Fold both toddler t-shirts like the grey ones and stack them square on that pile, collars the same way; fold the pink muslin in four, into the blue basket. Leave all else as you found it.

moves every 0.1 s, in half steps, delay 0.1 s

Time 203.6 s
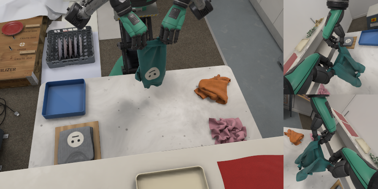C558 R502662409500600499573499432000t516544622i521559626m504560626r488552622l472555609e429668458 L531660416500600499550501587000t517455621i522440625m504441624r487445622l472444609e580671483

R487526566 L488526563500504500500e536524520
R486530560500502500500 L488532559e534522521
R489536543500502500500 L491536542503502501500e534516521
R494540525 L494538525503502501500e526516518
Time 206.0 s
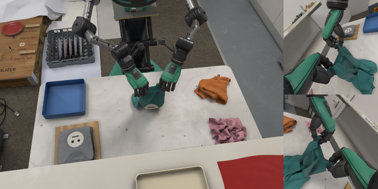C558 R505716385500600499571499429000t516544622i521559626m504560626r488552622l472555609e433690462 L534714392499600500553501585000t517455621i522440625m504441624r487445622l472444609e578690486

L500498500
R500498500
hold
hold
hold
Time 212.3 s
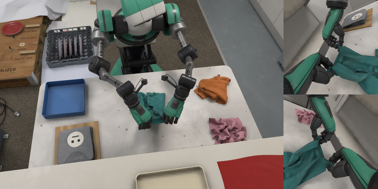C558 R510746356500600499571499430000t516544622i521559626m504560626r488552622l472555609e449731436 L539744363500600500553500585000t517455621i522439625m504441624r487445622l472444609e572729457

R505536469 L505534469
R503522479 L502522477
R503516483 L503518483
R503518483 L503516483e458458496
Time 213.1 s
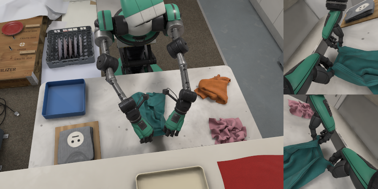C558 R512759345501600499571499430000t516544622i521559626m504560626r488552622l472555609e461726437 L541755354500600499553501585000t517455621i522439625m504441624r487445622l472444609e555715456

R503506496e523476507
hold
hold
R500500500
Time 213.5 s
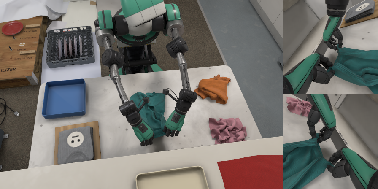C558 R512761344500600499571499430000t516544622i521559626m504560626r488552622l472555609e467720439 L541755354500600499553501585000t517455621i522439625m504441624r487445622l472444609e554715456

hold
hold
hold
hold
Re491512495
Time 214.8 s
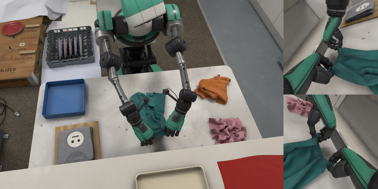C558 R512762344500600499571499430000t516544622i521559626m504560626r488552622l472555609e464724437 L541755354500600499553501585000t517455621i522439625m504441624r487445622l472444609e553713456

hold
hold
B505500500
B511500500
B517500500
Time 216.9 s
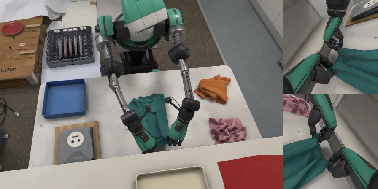C558 R514762332500600499571499430000t516544622i521559626m504560626r488552622l472555609e467724426 L543755342500600499552501585000t517455621i522439625m504441624r487445622l472444609e556714445

L510506493498494501500e538540495
L508516498500494500500e544548499
L503524505500496500500e547550500
L498530514502496499500e546548505
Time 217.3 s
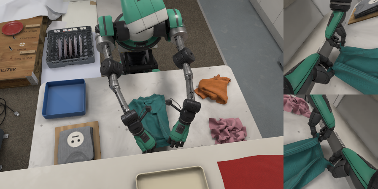C558 R515762332500600499571499430000t516544622i521559626m504560626r488552622l472555609e466724426 L545758340500600498548502588000t517455621i522440625m504441624r487445622l472444609e564722444

L493530519e540542505
L492526517504500500500e525528506
L494516512e512516503
L498506505
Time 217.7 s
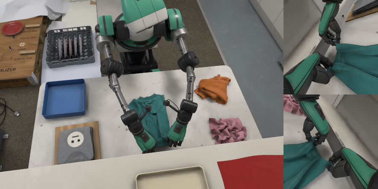C558 R515762332500600499571499430000t516544622i521559626m504560626r488552622l472555609e467724426 L544764344500600500547500588000t517455621i522440625m504441624r487445622l472444609e572731445

hold
hold
hold
hold
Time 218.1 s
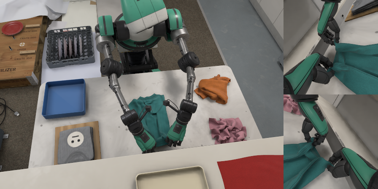C558 R515761332500600499571499430000t516544622i521559626m504560626r488552622l472555609e467724426 L544764344500600500547500588000t517455621i522439625m504441624r487445622l472444609e572732445

R498514501500504500500 L504504494500498500500
R494526501502506499500 L506508490
R491532500503508501500 L507512488500496500500
R495526498501508502500 L507510488
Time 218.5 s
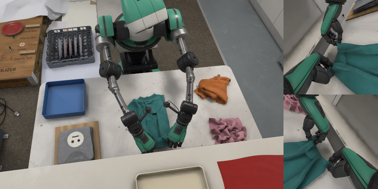C558 R514765332501600500569499428000t516544622i521559626m504560626r488552622l472555609e464728425 L545766343500600500546500589000t517455621i522439625m504441624r487445622l472444609e571731445

R496516500 L506506493
R498504501500502500500m501489495
R498500501 Lt502478489
hold
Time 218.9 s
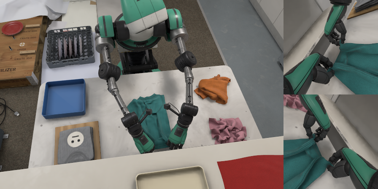C558 R513769332500600500567500426000t516544622i521559626m504560626r488552622l472555609e463731425 L545767341500600500545500589000t517455621i523439625m504441624r487445622l472444609e568729444

hold
Lm500508497r500501500
Rt503521489i499483493m500491496r499502500l500502500 Lt501482491i498516494m500506498r500499500l500499500
Rt501504497i500495497m500499498r499508500l499508501 Lt499498498i498506497m500499499r500492500l500493500
Rt500485501i500508499m500508499r500516500l500516501 Lt498517502i498494499m500490500r500489500l500490500
Rt499478503i500512500m500512500r501513500l501513500 Lt498523503i499489500m500488500r500486500l500489500
Rt499476502i500514500m500512500r501509500l501510499 Lt498525503i500487501m500489501r500489500l501491500
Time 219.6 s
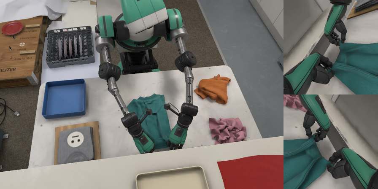C558 R513769332500600500567500426004t516542622i521560625m504562625r487560622l471562610e463730425 L546767341500600500545500589004t516458621i521439624m504438624r487439622l472438610e568729444

R501498502t499487501i500507500m500506500r500507500l501506499 Lt499513502i500493501m500495501l500491500
Rt500496500m500501500 Lt500504500
Rl500503500
hold
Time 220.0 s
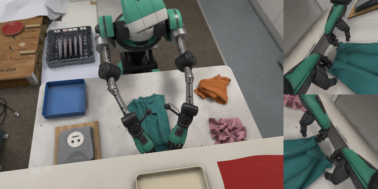C558 R513768332500600500567500426037t515521624i521573625m504573625r488571622l473573609e463731425 L546767341500600500545500589037t515480625i521428626m504428626r487428622l472427610e568729444

hold
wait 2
R500490500499500498500 L501492502498498501500
R498482501 L501484502
R495470504496504497500 L504474503496498502500
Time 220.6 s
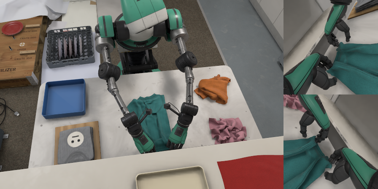C558 R513767332501600500567500426036t515521624i521572625m504572625r488572622l472575609e463731425 L546766341499600500544501590036t515478624i521428626m504428626r487428622l472426610e569730444

R492462506494506496500 L504466505495496503500
R486462509496506495500 L508464507495494503500
R485460510498508496500 L511464508495494503500
R482462513499510498500 L512466512496490502500
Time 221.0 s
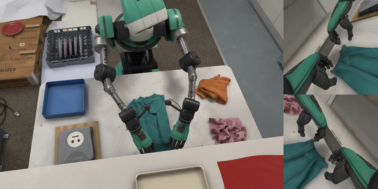C558 R511760333503600497564495423036t515521624i521572625m504572625r488572622l472575609e457733424 L547759342498600496542505591036t515478624i521428626m504428626r487428622l472426610e574731445

R479464517500512500500 L515466517500488500500
R472468520500514500500 L517468521500488500500
R466468523500514500500 L521470525500488500500
R462472527500512500500 L525474530500488500500
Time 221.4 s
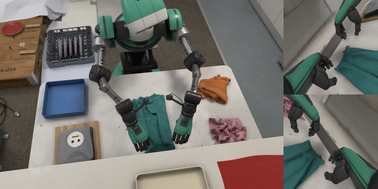C558 R506752337503600495556494417036t515521624i521572625m504572625r488573622l472575609e450736424 L550752346498600494533506594036t515478624i521428626m504428626r487428622l472426610e581732447

R461474530500512500500 L524474533500488500500
R461480530502512499500 L524480533502490499500
R462484527502510499500 L524484531502490499500
R470490521503506501500e468502506 L518490525501492502500
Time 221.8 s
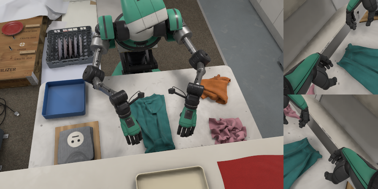C558 R498747342503600495548494412036t515521624i521572625m504572625r488573622l472575609e440739425 L556747353499600494525506597036t515478624i521428626m504428626r487428622l472426610e589734451

R480494514501504502500 L512494516501496502500
R490496507 L506496508
hold
hold
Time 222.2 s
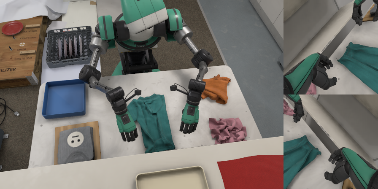C558 R494746345503600495545494411036t515521624i521572625m504572625r488573622l472575609e435740426 L558746356499600494522506597036t515478624i521428626m504428626r487428622l472426610e593735453

R499498507502496499500t500503500i500499500m500498500r500497500l500497500 L503498505e506494504
R495500518500490500500i500500501m500499500 L506496513502500499500e512494507
R492500530501480502500t501510498i500496499m500498499 L510492522
R488504539504474503500t500501500i500497500m500499500 L515494531502502499500
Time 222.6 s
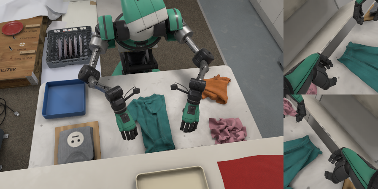C558 R493746347503600495550495414033t515524624i521572625m504571625r488570622l472572609e434740427 L559746357499600495522505597036t515478624i521428626m504428626r487428622l472426610e595734454

R488504545503470501500t500505499m500498500 L517492536504502498500
R488508550503466501500t499496501i500500501m500499501 L519492540504502500500
R489508552504464503500 L518492542504502500500
R491510551504464503500 L518494542505504497500
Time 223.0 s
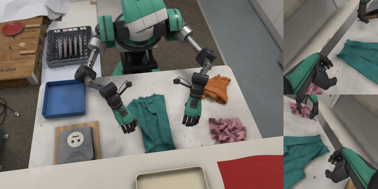C558 R490748357502600498569497428028t515527624i521569625m504569625r488570622l472572609e427744429 L563744365499600497524503597036t515478624i521428626m504428626r487428622l472426610e600735458

R492514548504464503500 L516496543
R494514547504462503500 L516498543504502500500
R495516546504464503500 L514500544504502500500
R497518546503464501500 L514500544503504501500
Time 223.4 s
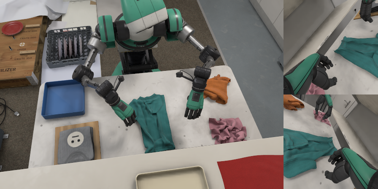C558 R489750368500600499586500449030t515524624i521569626m504569626r488570622l472572609e423747432 L566744375500600500526500597036t515478624i521428626m504428626r487428622l472426610e606737463

R497522546502464499500 L512500545500504500500
R499526545500464500500 L512504545502504499500
R503530543500464500500 L510504544
R504534542503464501500 L510506544501504502500
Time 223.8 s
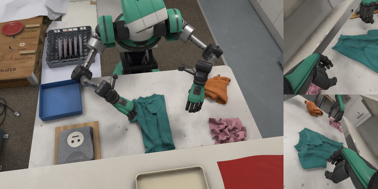C558 R488756378500600499597500474030t515524624i521569626m504569626r488570622l472572609e420751435 L569744385501600500528500596036t515478624i521428626m504428626r487428622l472426610e612739469

R506534537503466501500 L508506540500504500500
R506530532500472500500 L508506536e523498529
R505522524500480500500 L506504526502502499500
R502516514502486499500 L502502519
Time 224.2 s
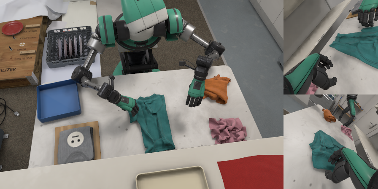C558 R490763386500600500600500497030t515524624i521569626m504569626r488570622l472572609e419756437 L571746393501600500530500595036t515478624i521428626m504428626r487428622l472426610e618741476

R501508506
R499504503500498500500 L501500502
hold
R500498500
R500500500
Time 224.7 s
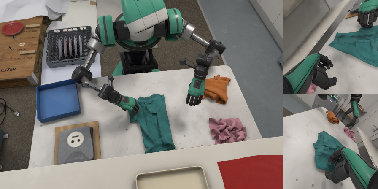C558 R490764387500600500600500502030t515524624i521569626m504569626r488570622l472572609e419757438 L571746395501600500531500595036t515478624i521428626m504428626r487428622l472426610e619741478

R502508499
R502518499
R502524499
R500524500
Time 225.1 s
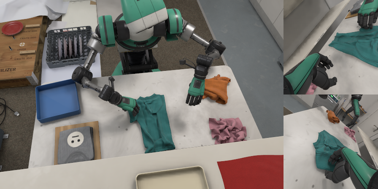C558 R490767387500600500600500502030t515524624i521569626m504569626r488570622l472572609e419758438 L571746395501600500531500595036t515478624i521428626m504428626r487428622l472426610e619741478

R501516502
R499516503
R496500500500500500500 B500500500
B500500500
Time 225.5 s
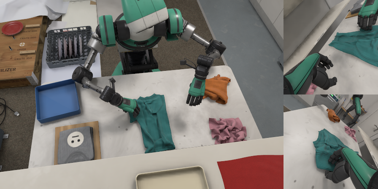C558 R491769386500600499600500502030t515524624i521569626m504569626r488570622l472572609e418758439 L571747395500600500530500595036t515478624i521428626m504428626r487428622l472426610e619740478

R496498502500500500500 B500500500
hold
hold
R496502497
hold
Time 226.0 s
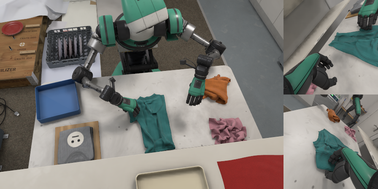C558 R491768386500600499600500501030t515524624i521569626m504569626r488570622l472572609e418759438 L571746395500600500530500595036t515478624i521428626m504428626r487428622l472426610e619741478

hold
hold
hold
hold
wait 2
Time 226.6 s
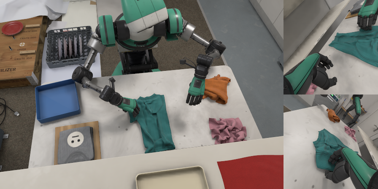C558 R491768386500600499600500502030t515524624i521569626m504569626r488570622l472572609e418758438 L571746395501600500530500595036t515478624i521428626m504428626r487428622l472426610e619741478

Rt500501500i500498500m500499500r500499500l500499500
Rt500503499i500497499r500498500l500498500
R499506498t501508499i500495499m500497499r500497500l500497500
R501508497t500501500i500499500m500499500l500497500
R502510499t500505499i500497499m500498499
R502512499t500499500i500500501m500499500
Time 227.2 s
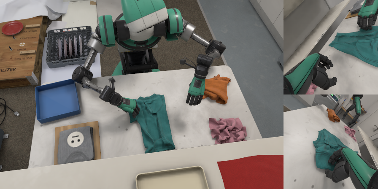C558 R491768386500600499600500501022t515529624i521565625m504567625r488567622l472569609e418758438 L571746395501600500530500595036t515478624i521428626m504428626r487428622l472426610e619740478

R500514500t500504500i500498500r500495500l500495500
R501512502t500499501i500500501m500498501r500498500l500498500
R497500499500500500500t500502500i500498499m500499500r500495500l500495500
Rt501510497i500493498m500496499r500496500l500496500
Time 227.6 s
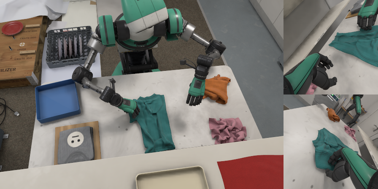C558 R491769385500600498600500501019t515531624i521564625m504566625r488564622l472565609e418758438 L571746395500600500530500595036t515478624i521428626m504428626r487428622l472426610e619740478

Rt502518494i500489497m500494498r500495500
Rt501517494
Rl500499500
R497502499500500500500t500505498i500496499m500497499r500498500l500498500
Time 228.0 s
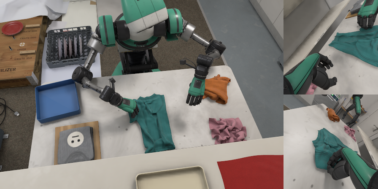C558 R491768385500600497600500501000t517544620i521556623m504560624r488559622l472561609e418758438 L571746395501600500530500595036t515478624i521428626m504428626r487428622l472426610e619741478

Rt501505499r500498500l500497500
Ri500495499
Rt501506498i499494498m500498500r500498500l501498500
Rm500498500r500498500l501498500
